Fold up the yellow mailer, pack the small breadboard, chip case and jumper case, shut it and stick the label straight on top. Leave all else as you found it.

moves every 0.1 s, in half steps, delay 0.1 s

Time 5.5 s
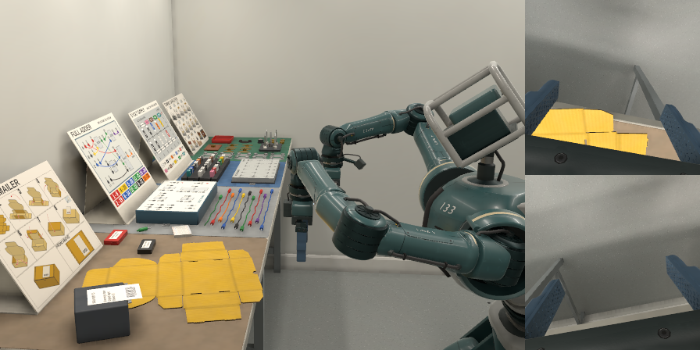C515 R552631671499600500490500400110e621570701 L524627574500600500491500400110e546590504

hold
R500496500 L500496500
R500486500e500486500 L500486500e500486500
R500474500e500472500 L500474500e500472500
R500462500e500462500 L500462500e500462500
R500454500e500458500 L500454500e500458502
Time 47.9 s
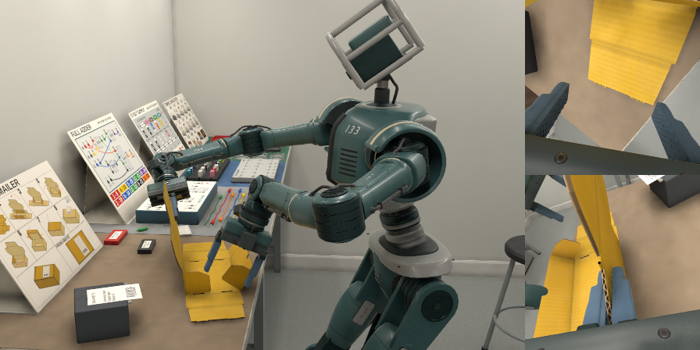C515 R440623623524548415403519483002e492588705 L482637554459590485589543512090e537579496

L543528449495498497500
L518512478
hold
L498500500500500498500
L498500500
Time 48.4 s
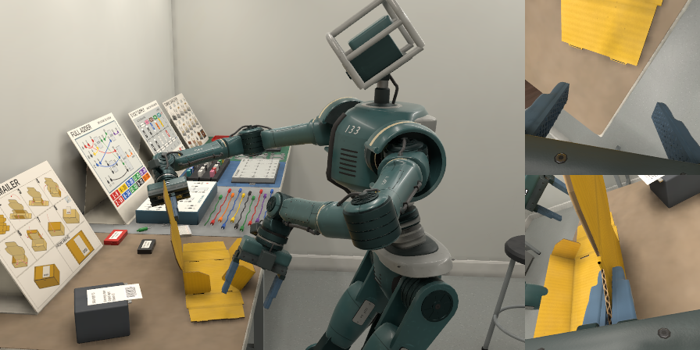C515 R440623623524548415403519483002e492588705 L491643544461590482590542511090e548579490

hold
R503512506504498499500
R502504512498498498500
R497494527485498495500
R493484540474500493500
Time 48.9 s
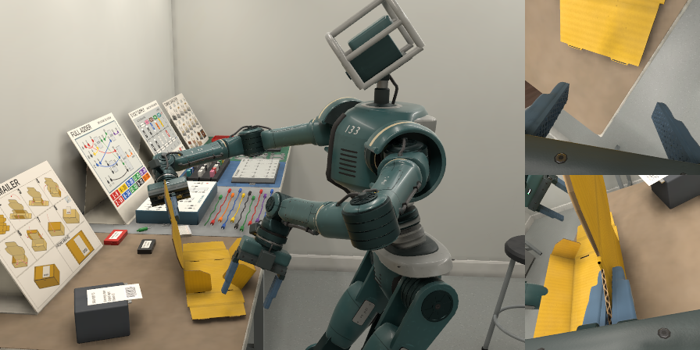C515 R441623624525545414404519482002e493588705 L491643544461590481590541511090e548579490

R491482547464502493500
R491486551460500492500
R493494538468500494500 L496510509504502501500
R498504519483500497500 L492520524511502502500
L492526530515502503500
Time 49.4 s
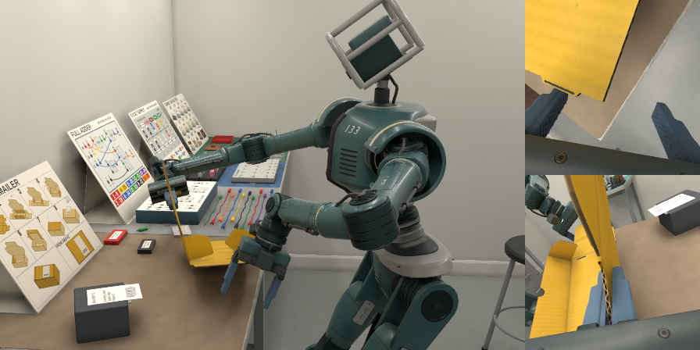C515 R439618635527520406405519476002e495594706 L490644545461590483590541511090e548579490

L490526531517502503500
R504514489506500499500 L492518522
R507520472519500502500 L496506511504500501500
R509524462527500503500
R509526462529500503500
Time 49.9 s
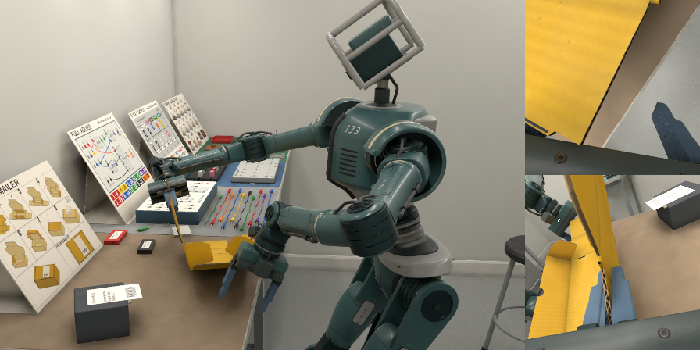C515 R439620632527528408404519478002e495593706 L488649551458591493589542515090e547582491

R507526464527500503500 L497496515
R506526470523500504500 L495486536
R506522477517500503500 L490470553
R505516485513500502500e495488495 L489456561
R504516491e498490498 L493464546
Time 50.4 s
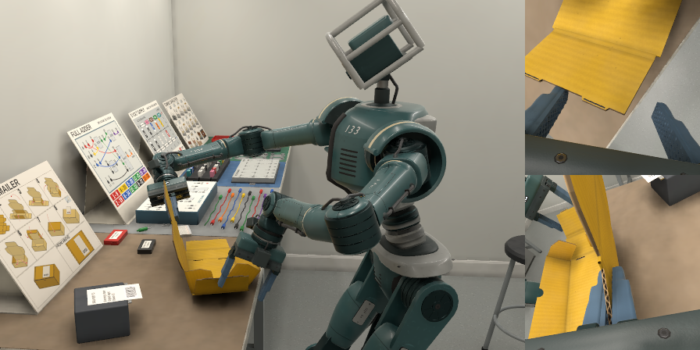C515 R440623624525548416403519483002e493588705 L487644559459591492589542515090e541583494

Re497496496 L496486519
hold
hold
R511516494 L521502524500500500510
R517518495 L538504550500498502517
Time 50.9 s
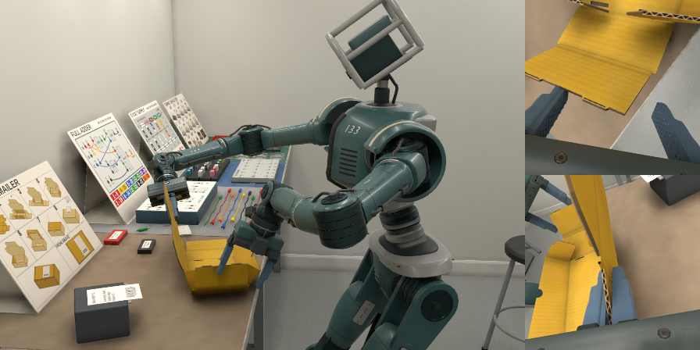C515 R440623624525548416403519483002e492587705 L487641563458591492589542515090e536582497

R520518498 L532500561e454512537
R519518502 L513496559e450504544
L503496536
R508520500 L505504515
hold
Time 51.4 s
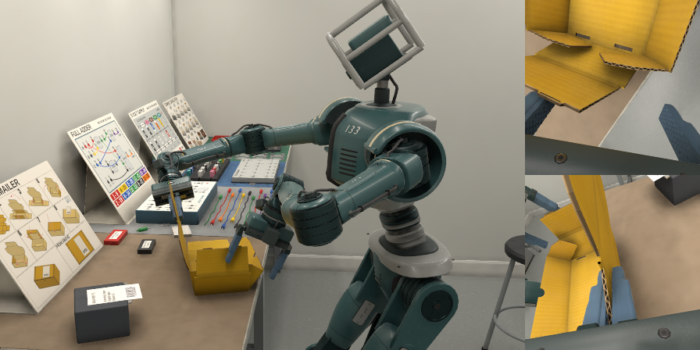C515 R443623624525548416403519482002e494587708 L492640576457590492588544516107e526584506

hold
hold
hold
L500502522499498504500
L503502546499498506500
L498506553499500504500
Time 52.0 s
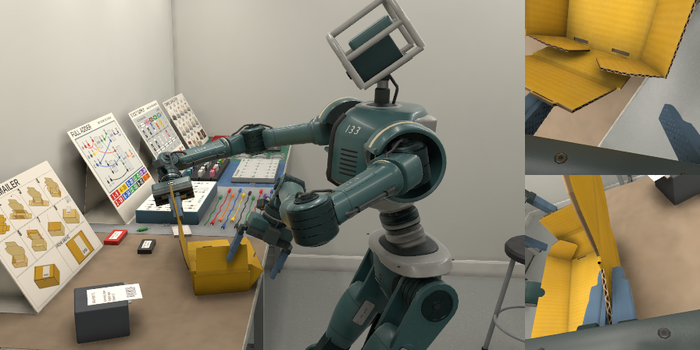C515 R444623624525548416403519482002e494587708 L493640579456589491588545517107e524585508

L489508547498500502486
R508520500 L473504528
R510520500 L459498508500500500477
R513520502 L453496501
R515520501 L458498502502502500494
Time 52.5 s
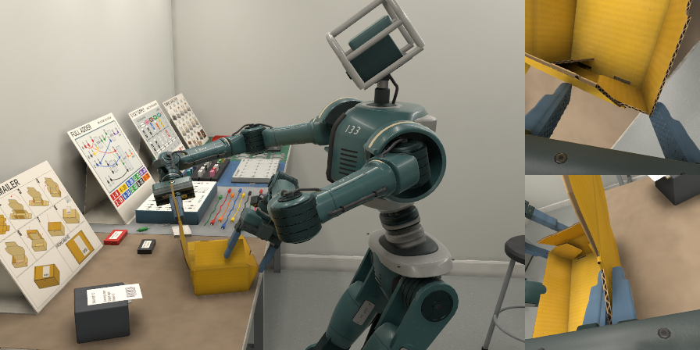C515 R444623624524548416403518483002e494587709 L487640586454588490587547517081e517587517

L470508512
L480516522
R504520499 L487522529
L490524531
L491526528501502494497
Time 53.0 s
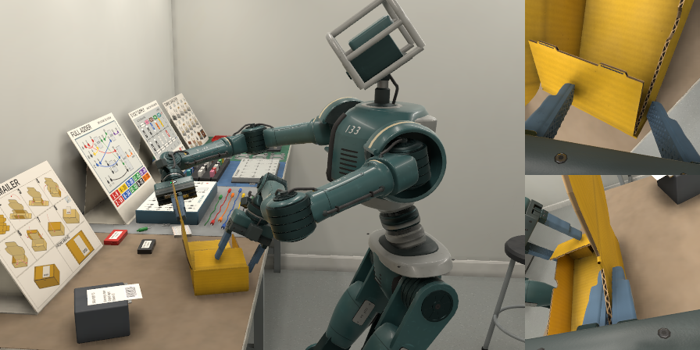C515 R445623624525548416403519482002e495587710 L481643591455589491587546517079e515588521

L494524522504502487500
L496526513505500483500
L499530504506500478495
L503532495506500477500
L506530487506500477500
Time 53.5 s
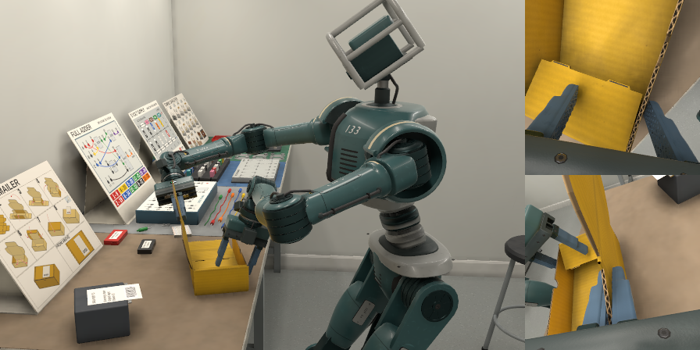C515 R445623624525548416403519482002e495587710 L481648595468594493593533518072e513590525

L511524482506502477500
L514518479505504473500
L519516480503524471500
L519514482501548473500
L514506479498560480500
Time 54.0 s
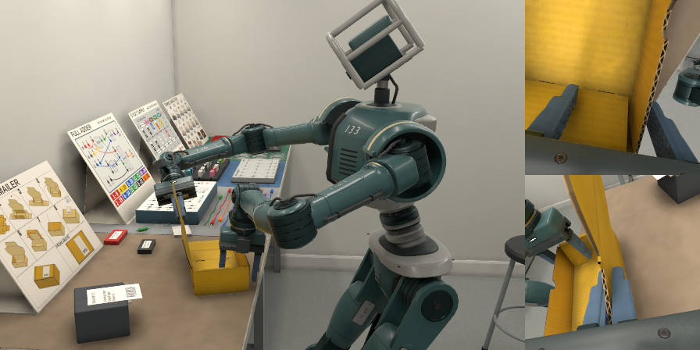C515 R445623624525548416403519482002e495587710 L485653591490600499599510506072e515592522

L505500475497566486503
L495500473497568494500
L484502472496568501495
L475502476494566509500
R504520499506500499500 L470504481490564514492
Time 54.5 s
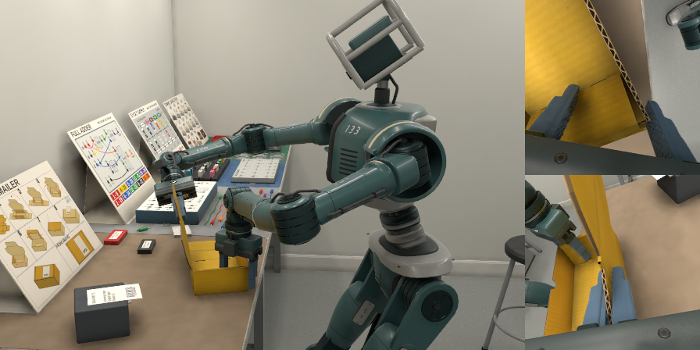C515 R445623624525548416403519483002e495587710 L484654585496600499584503445070e517588518

L464504484488560521500
L463502487487558525491
L466502492483554526500
L467500496481550528489
L472500501479544530500
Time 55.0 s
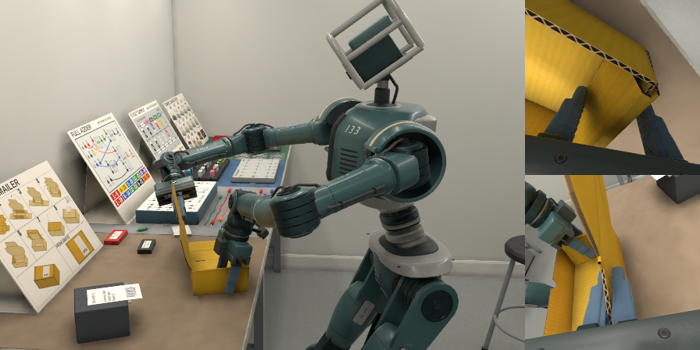C515 R445623624524548416403519483002e495587710 L475654582473596494541505409049e516584517

L478498500478536533489
L485496499483520530500
L490494492491506526489
L494492491495500525500
L497490486494498523490
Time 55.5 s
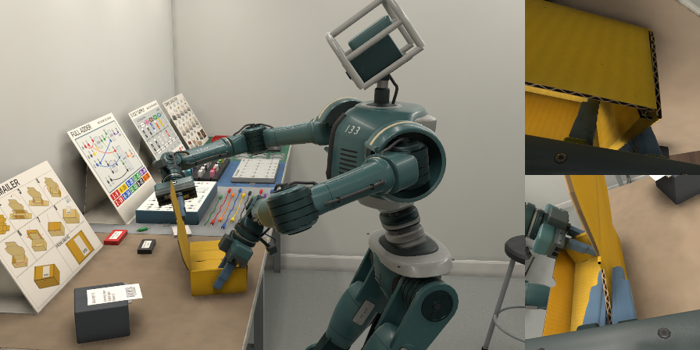C515 R445623624524548416403519484002e495587710 L471653582446584490518499402025e515583519

L496492491495496517500
L495494493496496513491
L495500497498496509491
L496504501499496504495
L494512501498496502495
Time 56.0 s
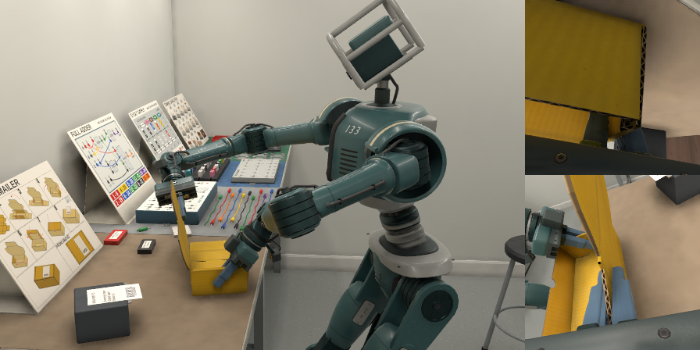C515 R445623623524548416403519484002e495587710 L471651581436576488518499402009e516585518

L494518501498496500495
hold
hold
L494520501498496500507
hold
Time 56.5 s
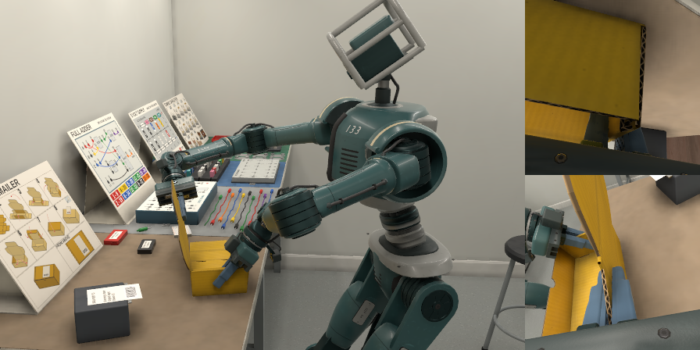C515 R445623623523549416403519484002e495587710 L471652581436576488518499402009e516585518

L494528501500496500507
L496538501
L498540502
L498536502
L498534502
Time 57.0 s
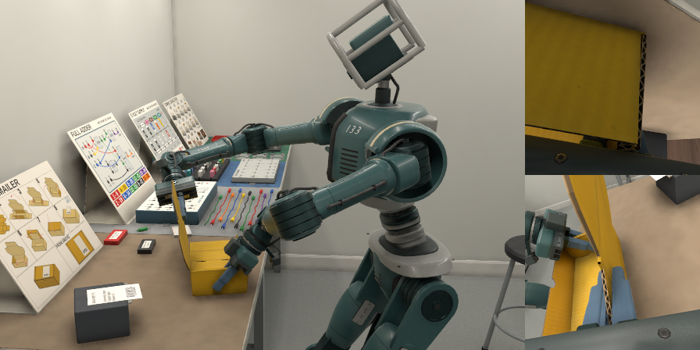C515 R446623624523549416403519484002e495587710 L471654581435575488518500402010e516586518

hold
hold
hold
hold
hold
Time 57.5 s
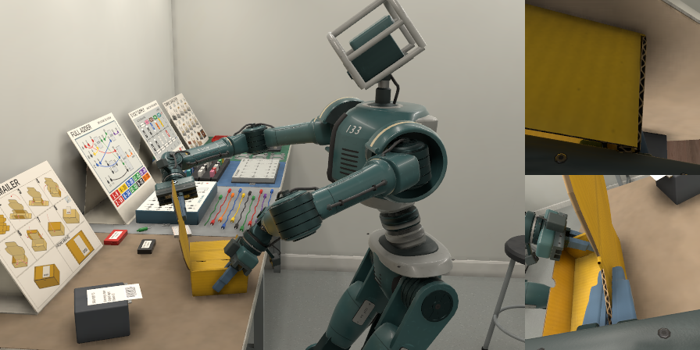C515 R446623624523549416403518484002e495587710 L471654581436576488518500402009e516586518

hold
hold
R494516503508498488500 L498524502498496500490
R490512502508498480520 L498516502
R494510503509498484500 L498514502
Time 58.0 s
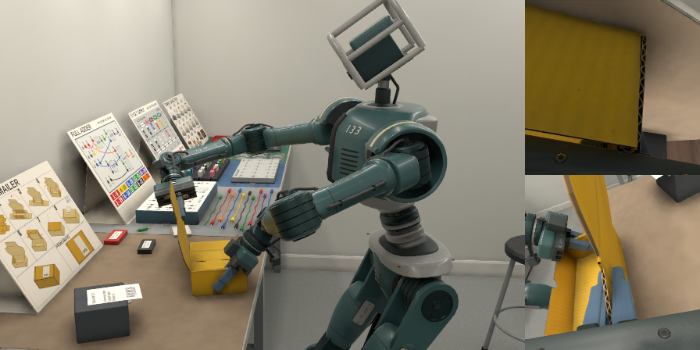C515 R445623623525548416404521484002e494587709 L471654581436576488518500402009e516586518

hold
R498498500502498500500
L498514500
hold
R495500507
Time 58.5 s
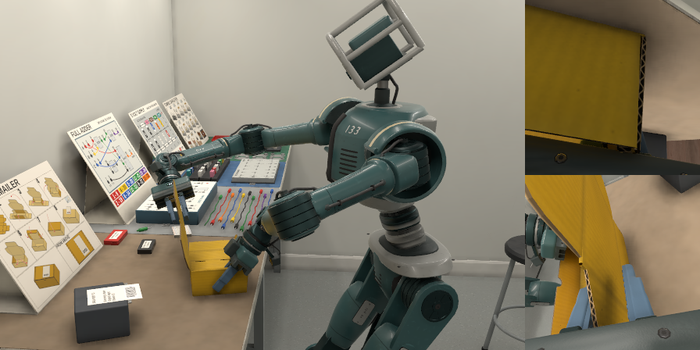C515 R445624624529549418406528483022e493587706 L471654581436576487519499402009e516586519

R487496547
R475492594
R471490616
R474492609500498502500
R480508573505490524500
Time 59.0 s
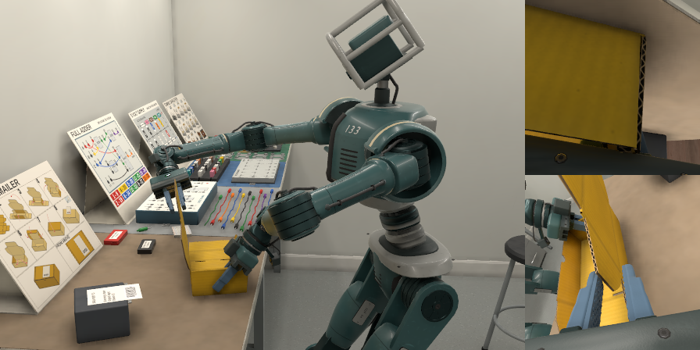C515 R440622644529549418405528484022e495586711 L471654581436576487519499402009e516586518

R484524534507482546500
R485532517509480555500
R485534517509480557484e513492526
R487534515509478557500
R488534511507478556500
